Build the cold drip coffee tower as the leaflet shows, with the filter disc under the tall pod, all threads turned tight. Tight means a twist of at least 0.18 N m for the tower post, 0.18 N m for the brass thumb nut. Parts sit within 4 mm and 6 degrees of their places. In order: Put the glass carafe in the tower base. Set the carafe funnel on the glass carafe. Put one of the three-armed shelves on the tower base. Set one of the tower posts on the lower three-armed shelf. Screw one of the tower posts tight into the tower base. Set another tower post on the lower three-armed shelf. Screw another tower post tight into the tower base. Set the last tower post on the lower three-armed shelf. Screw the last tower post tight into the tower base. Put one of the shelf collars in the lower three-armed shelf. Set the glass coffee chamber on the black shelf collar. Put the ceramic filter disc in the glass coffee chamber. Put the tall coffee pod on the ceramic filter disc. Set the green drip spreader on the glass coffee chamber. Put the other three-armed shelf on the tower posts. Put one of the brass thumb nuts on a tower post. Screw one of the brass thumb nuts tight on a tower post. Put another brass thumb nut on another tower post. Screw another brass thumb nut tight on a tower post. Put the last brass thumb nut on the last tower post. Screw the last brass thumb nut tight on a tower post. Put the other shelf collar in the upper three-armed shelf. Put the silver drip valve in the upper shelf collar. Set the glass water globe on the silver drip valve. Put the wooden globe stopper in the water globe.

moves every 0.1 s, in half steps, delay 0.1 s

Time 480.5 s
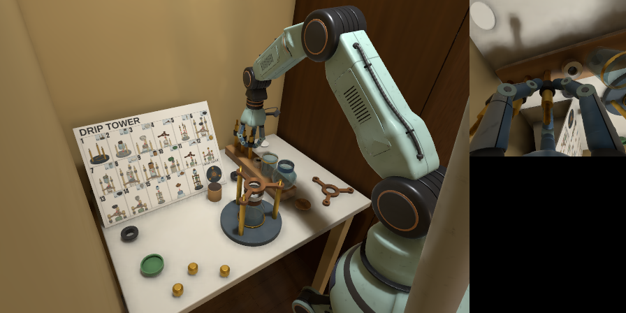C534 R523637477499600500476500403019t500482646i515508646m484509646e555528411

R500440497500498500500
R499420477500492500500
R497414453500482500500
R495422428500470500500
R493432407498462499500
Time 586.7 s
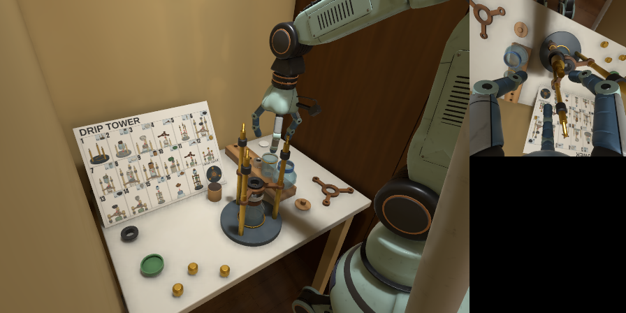C534 R532596418496600502405497469075t500455646i540523647m460523647e582496358

R516564598500506497500
R517572596500496497500
R518576592500492497500
R517578583502492497500
R515582572502490497500
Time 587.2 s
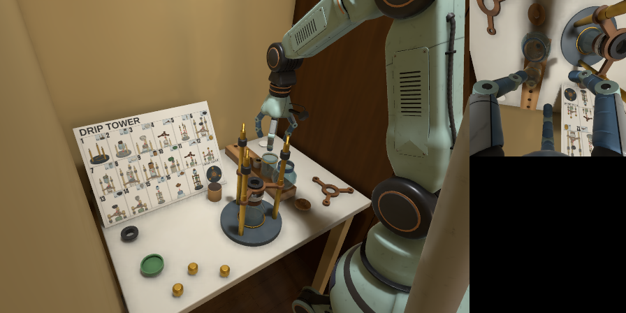C534 R536612441498600499404498472075t500455646i540523647m460523647e571502378

R510574551501492498500
R504556525
R501534506
R500516500
R500504500
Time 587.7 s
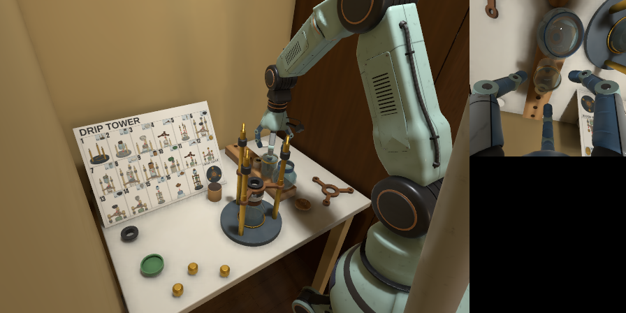C534 R538628453500600500405499468075t500455646i540523647m460523647e565510392

hold
hold
hold
R500520500t500505500i496497500m504497500
R500536500
R499534502t500505500i496497500m504497500
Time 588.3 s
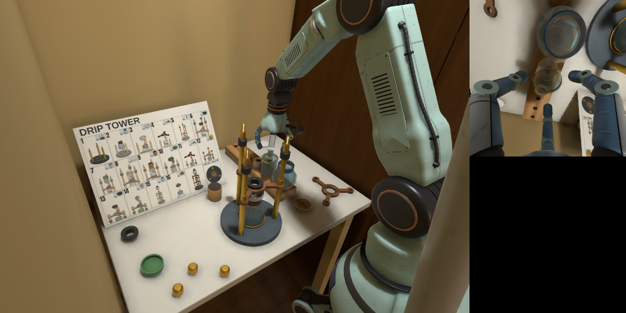C534 R538632453500600500405500468071t500457647i538522647m462522647e564511395

R500526500t500505500i495498500m505497500
R500514500t500505500i495498500m505498500
Rt500505500i495498500m505497500
Rt500505500i496497500m505497500
Rt500502500i496497500m505497500
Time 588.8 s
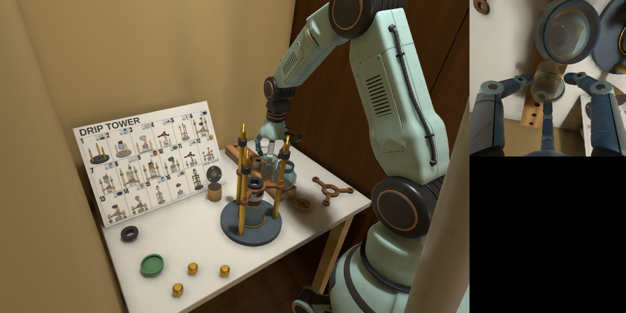C534 R538636453500600500405500468058t500464647i532519647m468519647e563513396

Ri499499500m501499500
Rt500506498i492496497m508495497
Rt500513496i485491494m515491494
Rt500517494i480488492m521488491
R500496500t500516495i481489493m520489492
R500472500
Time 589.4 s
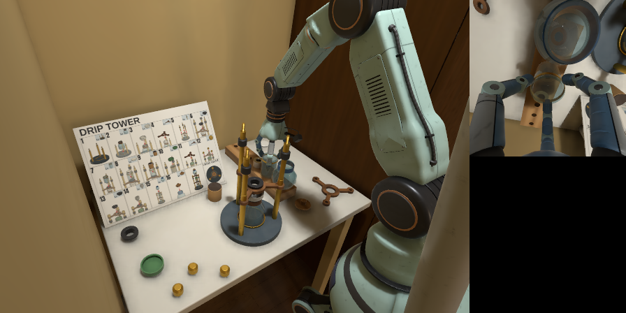C534 R538636453500600500405500468052t500466646i530517646m471516646e563513396

R498442499
R493414490500498500500
R487398481500494500500
R481396464500492500500
R478402448500492500500
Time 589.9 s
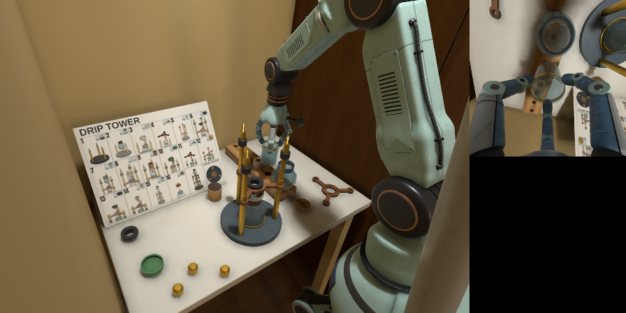C534 R536616450499600501406500465052t500467646i530517646m471516646e569504383

R480410432498492499500
R481416423498490499500
R481424417497490500500
R480428412497490500500
R480434407498488499500
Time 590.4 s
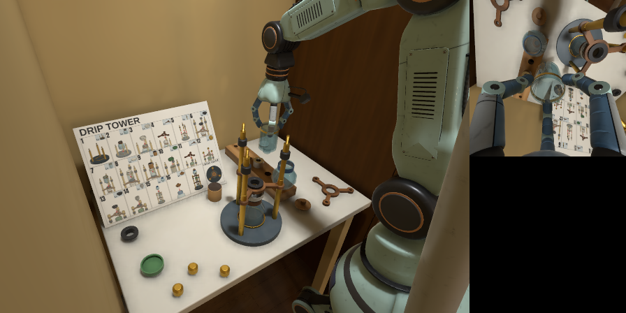C534 R531595432499600501409500458052t500467646i530517646m471517646e577498366

R479444406498486499500
R472474409497484500500
R469508416497482500500
R468548438
R471574465499496502500
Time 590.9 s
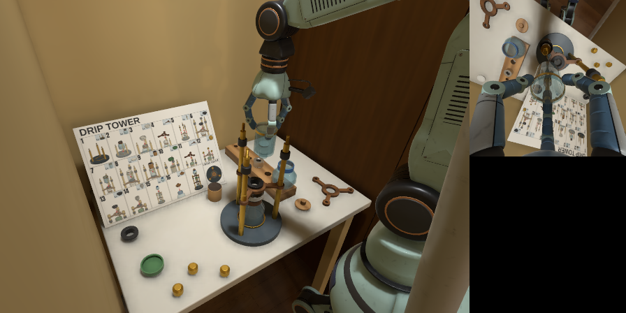C534 R525585407500600501416500446052t500467646i530517646m471517646e588495354

R482570484
R493546495
R500522497
R501506498
hold
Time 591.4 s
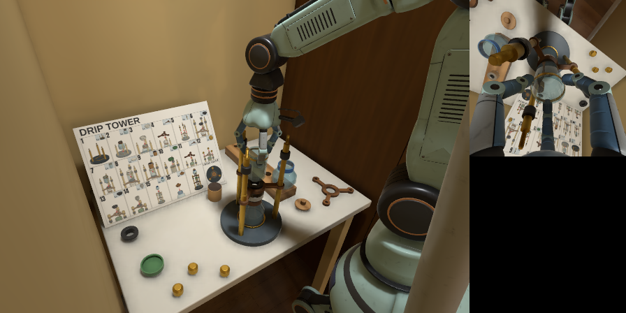C534 R521599402499600501417500444052t500467646i530517646m471517646e584496358

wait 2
R500500500
R502504501i480490492
R502506501
R500508500
R500510500
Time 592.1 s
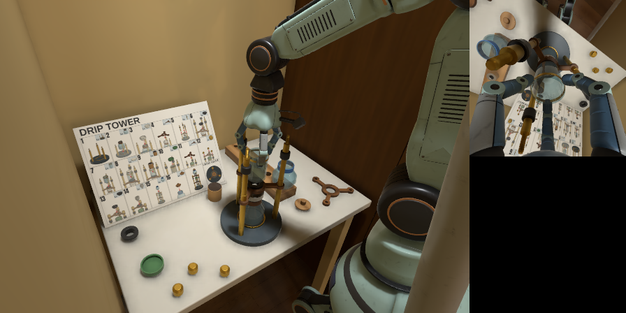C534 R521600402499600500417500444051t500467646i529517646m471516646e584496358

R500510500
R500510500
R500510500
R500510500
R500510500
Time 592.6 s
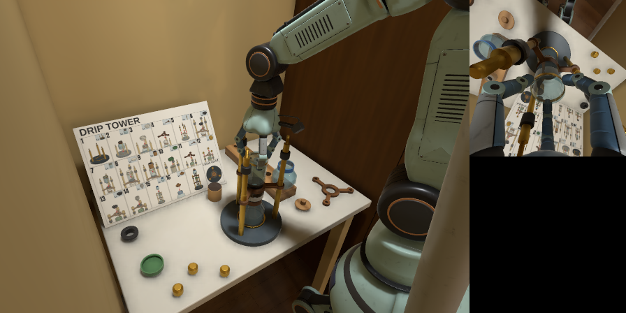C534 R521603402499600500417500444051t500467646i529517646m471516646e582496359

R500510500
R500510500
R500506500
R500502500
hold
R500502500
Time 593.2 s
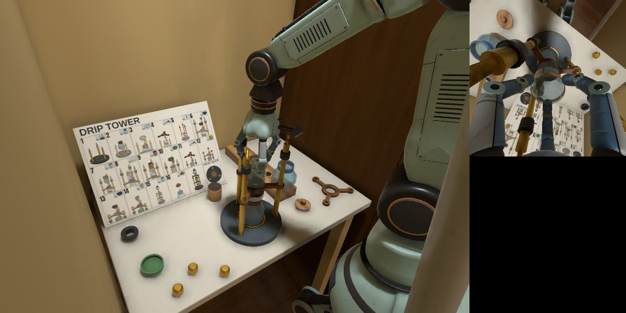C534 R521605402499600500417500444053t500466646i530518646m470517647e581496360

hold
Rt500508498i490494497m511495497
Rt500501500i500500501m501500500
Rt500498500i502501500m498501500
Rt500496500i503502500m497502500
Rt500494500i505503500m495503500
Rt500494500i505503500m495503500
Ri503501500m497502500
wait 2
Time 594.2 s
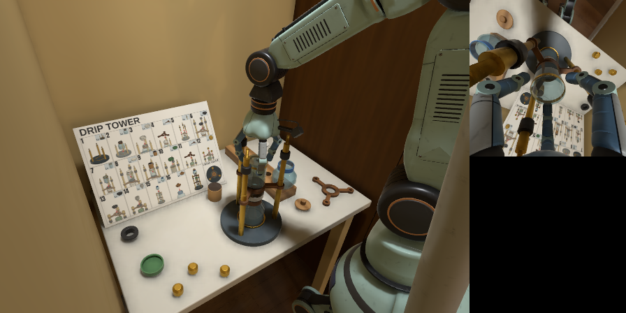C534 R521606402499600500417500444067t500459646i536521646m464520647e581496360

hold
R502484501
R504454501500498500500
R514426508499490502500
R531410522500480503500
R538420547502480504500
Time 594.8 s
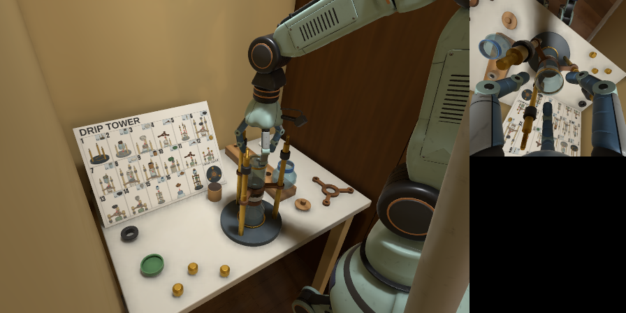C534 R522596403499600500419499442067t500458646i536521646m464520647e586495357

R537452576500490503500
R526490597499502502500
R517524610500512500500
R513546613501510498500
R512558610
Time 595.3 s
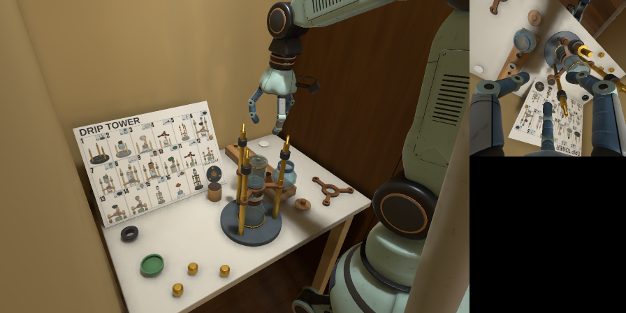C534 R531588427495600500421496438067t500458646i536521646m464520647e579497363

R514564608502496497500
R513566605504490498500
R513568603503488500500
R514568601501488498500
R513570603503488500500
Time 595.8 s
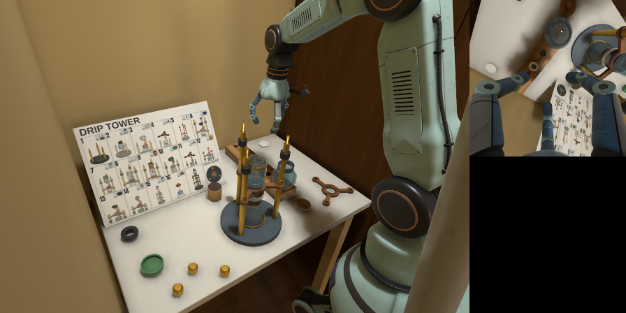C534 R534603453497600500425497434067t500458646i536521646m464520647e570504382

R511570601503490500500
R513572603503490500500
R513572603503490500500
R513572603501490498500
R512572600501490498500
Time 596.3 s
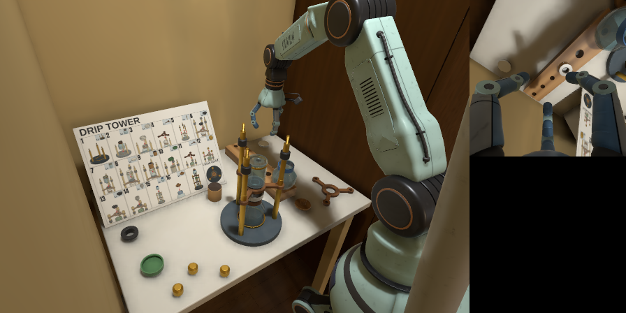C534 R537622481497600500432498426067t500458646i536521646m464520647e564520408

R511574599504490498500
R511576601
R509578597503498500500
R506584588
R503576564
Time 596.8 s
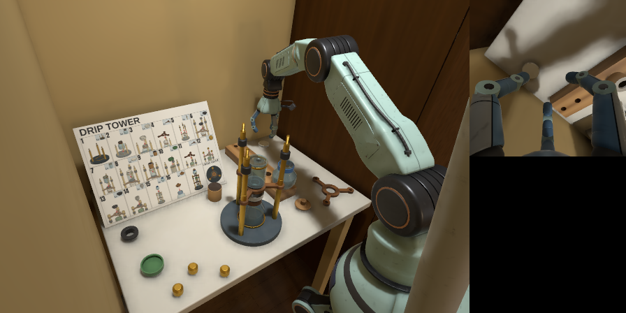C534 R540641508499600499437499422067t500458646i536521646m464520647e563549430

R502560531503502500500
R499538509
R499518502
R499504502
hold
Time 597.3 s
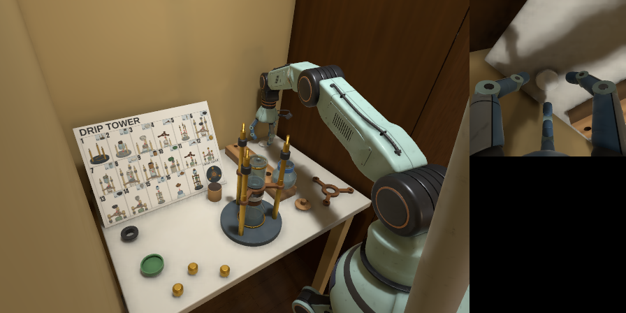C534 R540654517500600500437500422067t500458646i536521646m464520647e564566437

hold
hold
R500518500t500504500i496498500m504498500
R500532500
R500532500t500504500i496498500m504498500
R500522500t500504500i496498500m504498500
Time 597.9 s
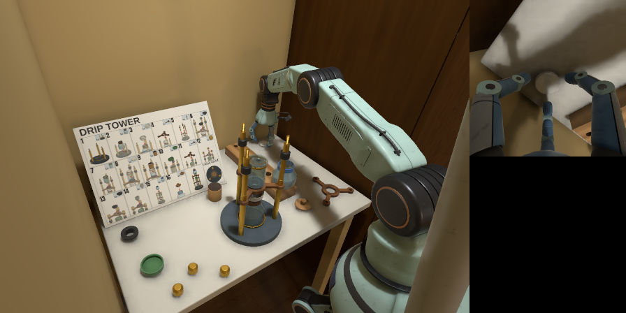C534 R540657517500600500437500422061t500461646i533519646m467519647e564568437

R500514500t500504500i496498500m504498500
R500512500t500504500i496498500m504497500
Rt500504500m504498500
Rt500504500m504498500
Rt500504500i496498500m504498500
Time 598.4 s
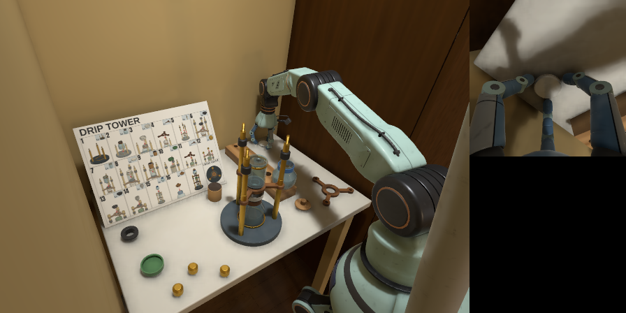C534 R540660517499600500437500422053t500467646i531518646m471517646e564569438

Rt500504500i500501500m501499500
Rt500504500m499500500
Rt500504500
Rt500504501
Rt500504501i501500501
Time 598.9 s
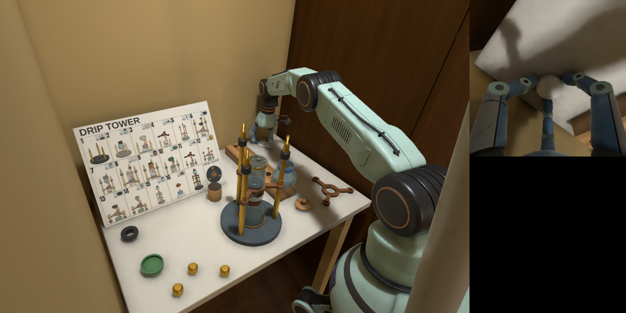C534 R540660517499600501437500422048t500473646i531519646m472517646e564570438

Rt500505500
Rt500506500
Rt500506499
Rt500505500
Rt500505500
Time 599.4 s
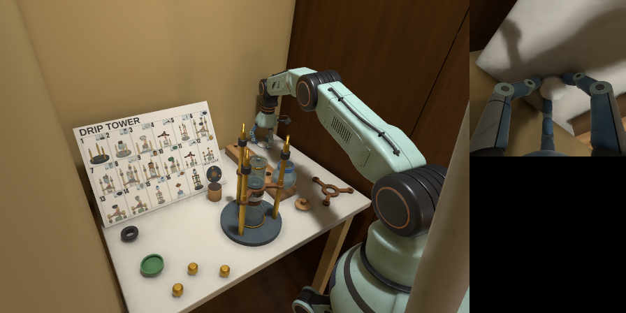C534 R540660517500600501437501422044t500479647i531518646m471516646e563569438

Rt500502500
Rt500502498i496497499m504498499
Rt500505497i491494498m509496498
Rt500508497i488493497m512494497
Rt500507497m510495497
hold
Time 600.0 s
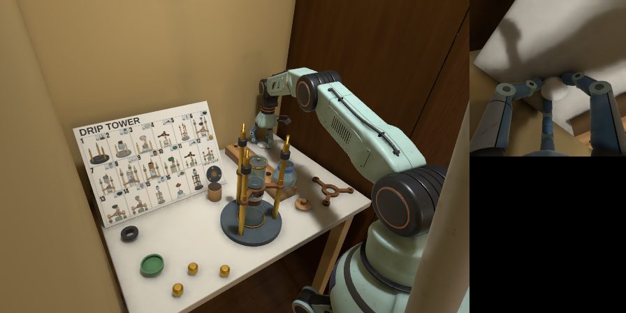C534 R540660517499600501437500422039t500482645i530517646m473515646e563570438

hold
R500504500
R500496500i489495498
R500488500
R501480498
R501460488
R497436476500498500500
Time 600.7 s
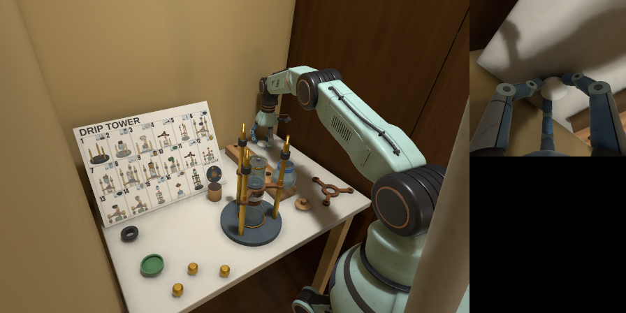C534 R540658517499600500437500422039t500482645i530517646m473515646e564568437

R494420447500496500500
R491418420500496500500
R492418405498496499500
R489422401498494499500
R488424400497494500500i489494496m510497497
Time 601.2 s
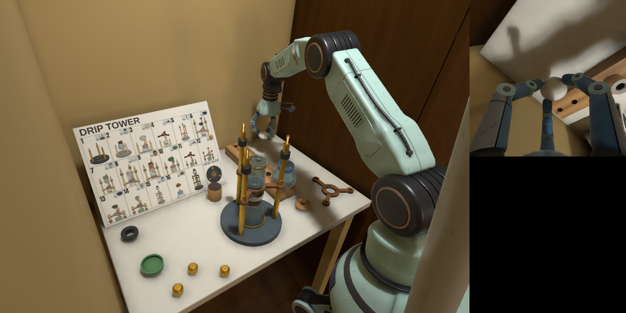C534 R539638500499600501439501421039t500482645i530517646m473515646e563539424

R489424399497496500500
R489424396498496499500
R489426396497496498500
R489426396496494499500
R489428399497494500500
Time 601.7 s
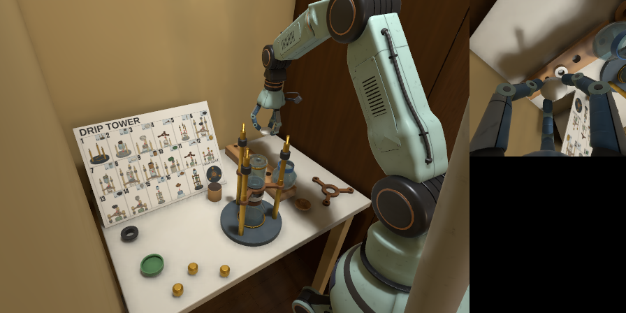C534 R536617472499600502443501418039t500482645i530517646m473515646e565514400

R489428396
R487428395498496499500
R486430396
R486432396496496499500
R485434393496496499500t500505498i488495496m510496497
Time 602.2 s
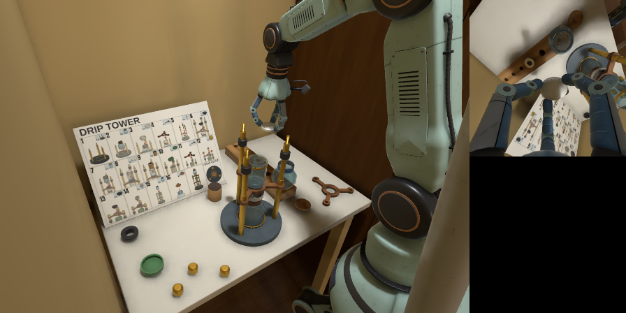C534 R533597444499600502446501416039t500482645i530517646m473515646e573500374

R480440390497496500500
R473460387497500500500
R466488392497508500500
R461530410497516500500
R460564432497520500500
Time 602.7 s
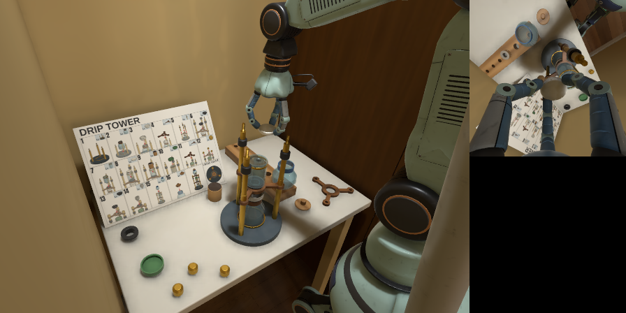C534 R527586414499600501446501416039t500482645i529517646m473515646e586495355

R472568463497514500500
R488550486497506500500
R496526495
R498508499
hold
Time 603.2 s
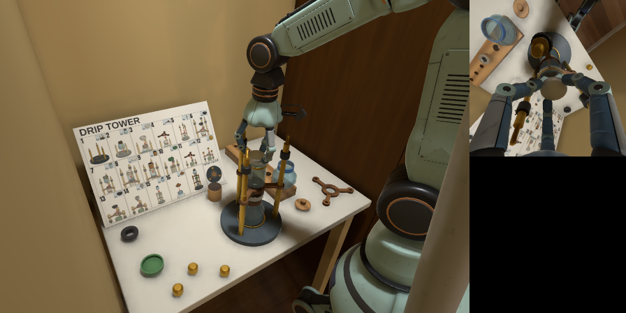C534 R521599404499600500438500422039t500482645i529517646m473515646e583496358

hold
hold
R502502501
R505504503
R507504505
R505506503
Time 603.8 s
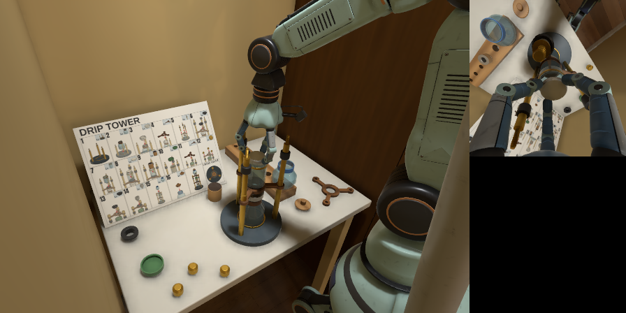C534 R522600404499600500438499422039t500482645i529517646m473515646e583496358

R502508501
R500510500
R500508500
R500500500
Rt501504498
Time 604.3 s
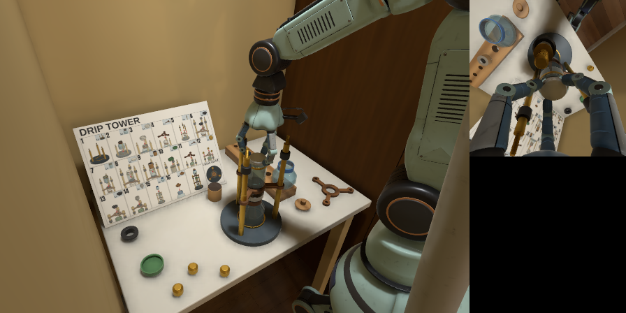C534 R522601405499600500438499422039t500482645i529517646m473515646e583496359

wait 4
Rt500504499i490496497m508498498
Rt500501499i496498499m503499499
Rt500499500i501500500m499500500
Rt500497500i503502500m497502500
Rt500495500i504503500m496503500
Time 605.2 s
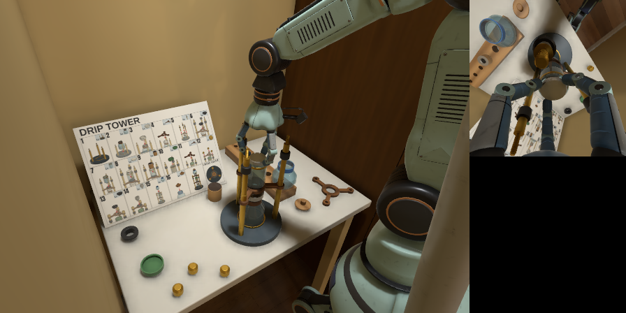C534 R522601405499600500438499422041t500481646i530517646m472515646e583496359

Rt500482500i509506500m490506500
Rt500484501i506503501m491506501
Rt500488501i501501501m497502501
Ri496497500m502499500
hold
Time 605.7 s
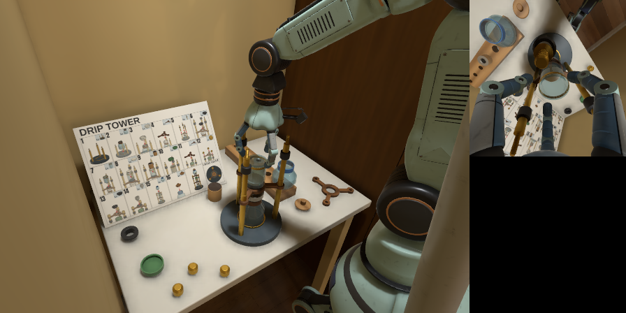C534 R522601405499600500438499422066t500463646i538522647m463521647e583496359

Rt500499500i497498500
Rm501500500
hold
R499498502t500498500i502501500m499501500
R486478510500494500500
R469456522500488500500
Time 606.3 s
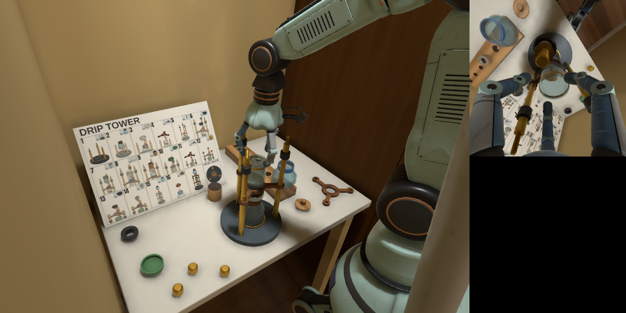C534 R522600405499600500438499421062t500461647i534519647m466520646e583496359

R445456546498494499500
R421474569498504499500
R411514569497508500500
R412554555497504500500
R427586546499490502500
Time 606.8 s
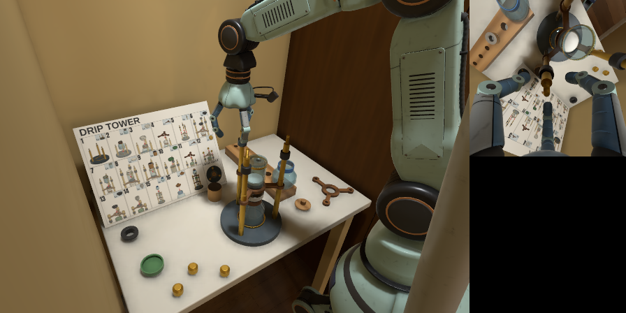C534 R504596419500600498439498421065t500460647i535520647m465520646e570500369

R448606542500474503500
R467616533502474501500
R476622523504482501500
R486622512
R492620504505500503500
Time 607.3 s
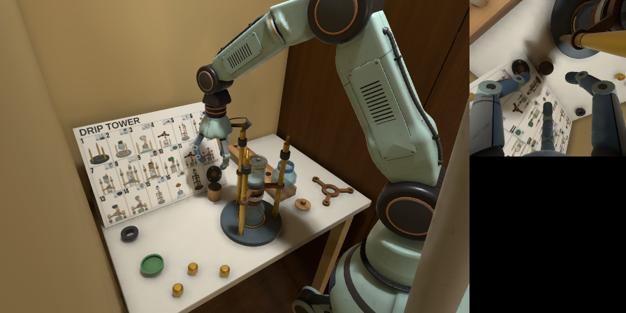C534 R492626428501600498454499411065t500460647i535520647m465520646e550513385

R497592500503504502500
R501560498
R501532498502502501500
R500512500
hold
